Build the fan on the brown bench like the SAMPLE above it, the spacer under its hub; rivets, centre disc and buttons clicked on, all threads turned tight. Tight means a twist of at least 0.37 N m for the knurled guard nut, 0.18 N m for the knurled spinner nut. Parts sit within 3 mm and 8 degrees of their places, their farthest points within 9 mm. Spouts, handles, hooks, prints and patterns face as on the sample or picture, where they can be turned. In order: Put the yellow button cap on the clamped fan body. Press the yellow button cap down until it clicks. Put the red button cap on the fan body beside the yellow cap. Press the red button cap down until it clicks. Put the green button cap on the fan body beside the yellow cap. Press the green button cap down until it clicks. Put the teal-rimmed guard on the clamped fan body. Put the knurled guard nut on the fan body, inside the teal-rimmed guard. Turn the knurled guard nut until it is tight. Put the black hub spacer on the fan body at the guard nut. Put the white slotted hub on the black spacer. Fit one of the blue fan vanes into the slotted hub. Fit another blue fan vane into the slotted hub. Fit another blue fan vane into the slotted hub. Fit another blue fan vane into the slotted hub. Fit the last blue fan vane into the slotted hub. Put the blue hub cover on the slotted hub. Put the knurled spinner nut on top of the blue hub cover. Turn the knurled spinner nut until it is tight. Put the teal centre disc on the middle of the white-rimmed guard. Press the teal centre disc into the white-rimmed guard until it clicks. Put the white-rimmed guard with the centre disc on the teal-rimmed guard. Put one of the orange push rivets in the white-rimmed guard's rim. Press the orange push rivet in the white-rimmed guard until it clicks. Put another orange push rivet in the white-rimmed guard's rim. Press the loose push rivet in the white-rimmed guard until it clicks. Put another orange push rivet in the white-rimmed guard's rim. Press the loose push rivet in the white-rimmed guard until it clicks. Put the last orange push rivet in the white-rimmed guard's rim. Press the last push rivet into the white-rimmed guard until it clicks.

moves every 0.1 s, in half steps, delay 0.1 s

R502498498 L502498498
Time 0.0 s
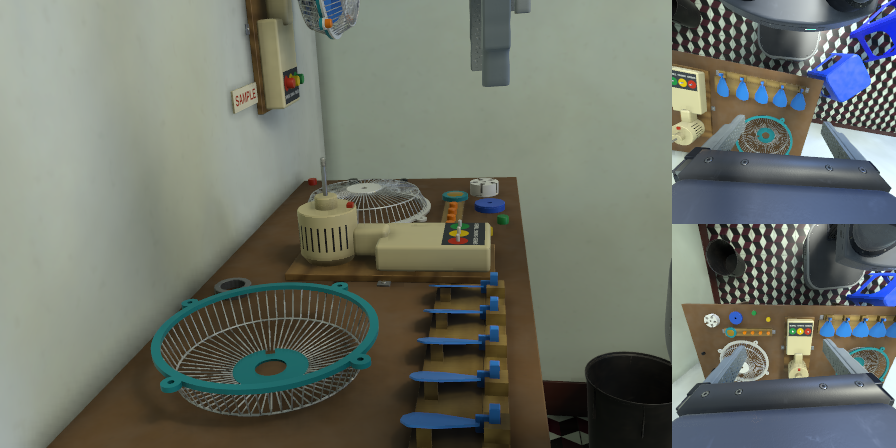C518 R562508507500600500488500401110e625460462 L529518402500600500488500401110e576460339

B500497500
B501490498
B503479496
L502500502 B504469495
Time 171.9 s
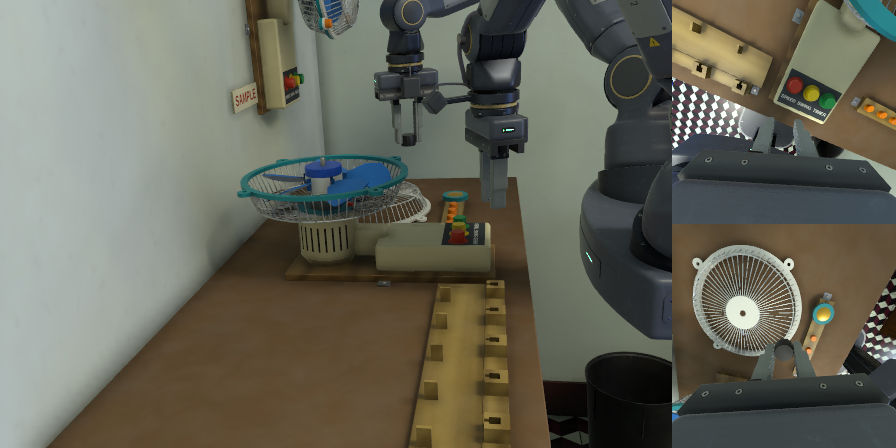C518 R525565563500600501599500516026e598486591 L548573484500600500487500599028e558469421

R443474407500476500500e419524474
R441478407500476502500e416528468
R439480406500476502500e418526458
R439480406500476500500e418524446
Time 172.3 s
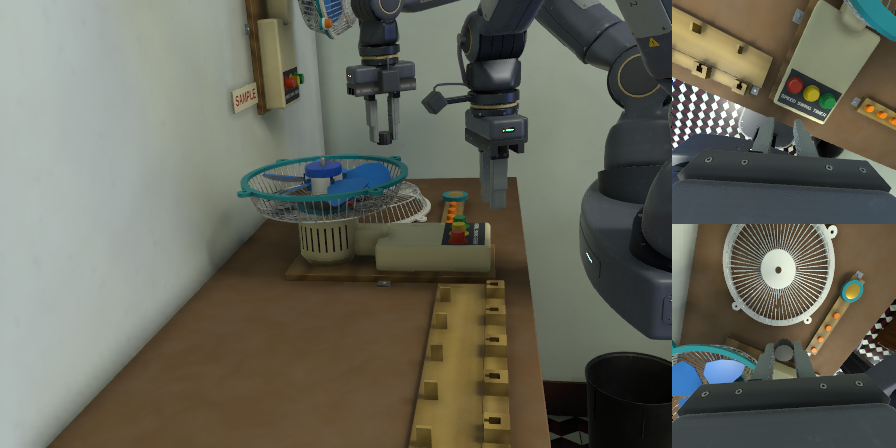C518 R512559543500600500594500534026e581490584 L548573484499600500487500599028e558469421

R441482407500478500500e421524438
R440482409500478502500e427524431
R440480409500476502500e432526424
R444480411500478502500e437526418
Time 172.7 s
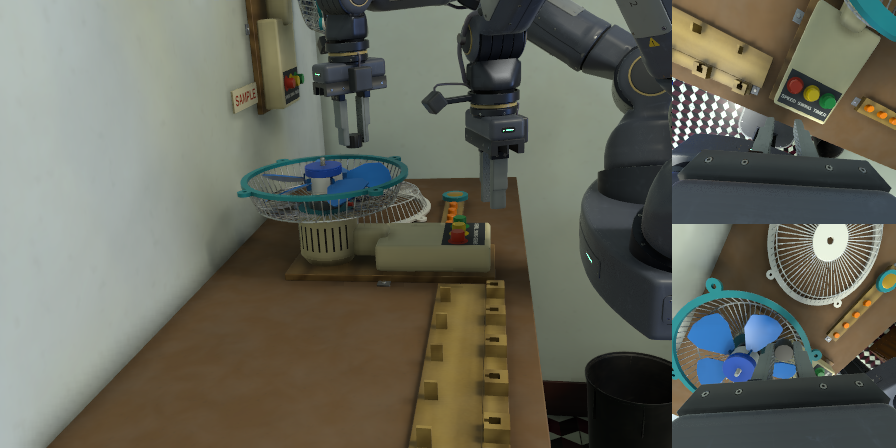C518 R498555523500600500587500550026e563495571 L548573484499600500487500599028e558469421

R447482418500480502500
R460488436500484502500
R474492459500490502500
R489494482500494500500
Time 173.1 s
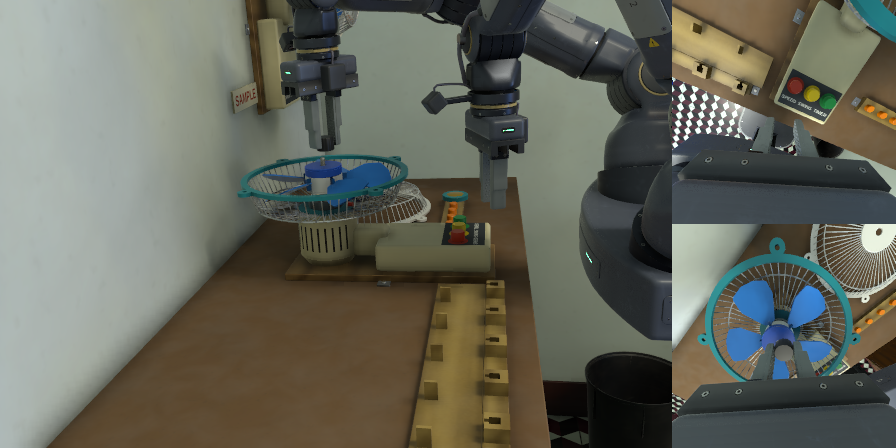C518 R487552506500600500579500562026e551501551 L548573484500600500487500599028e558469421

R499498496500498500500
R502498500
hold
hold
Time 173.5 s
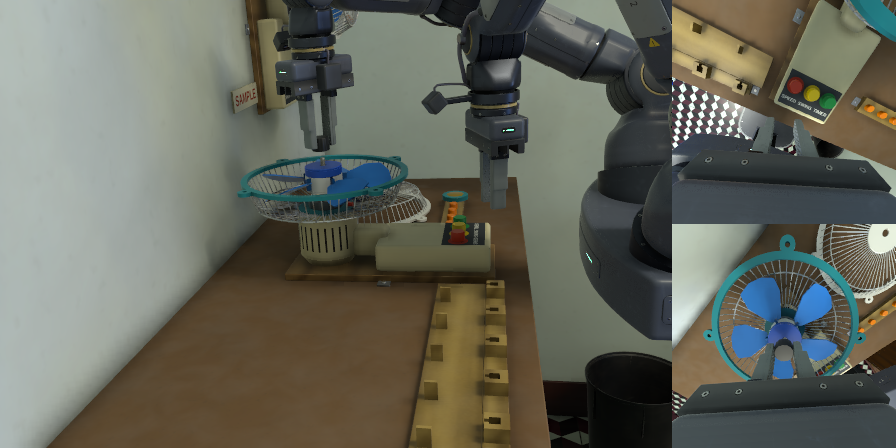C518 R487552505500600500578500562026e551501550 L548573484500600500487500599028e558469421

hold
R504498503
hold
R504500503
hold
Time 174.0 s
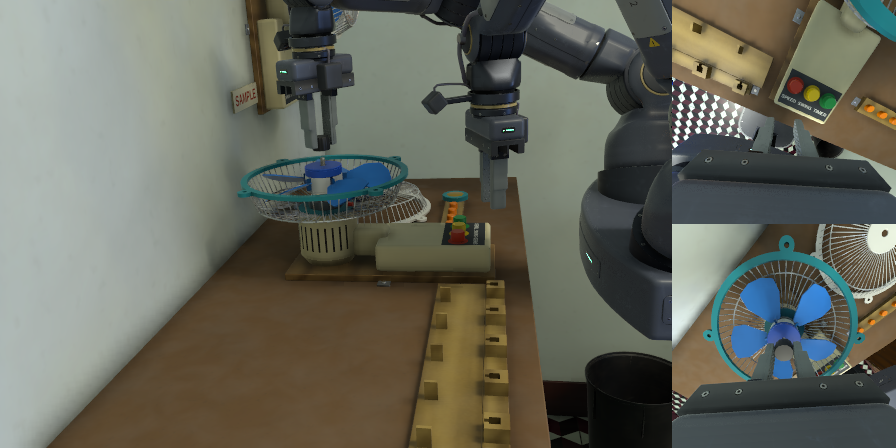C518 R487552506500600500578500562026e551501551 L548573484500600500487500599028e558469421

hold
hold
R502504498
R502512498
R502516498
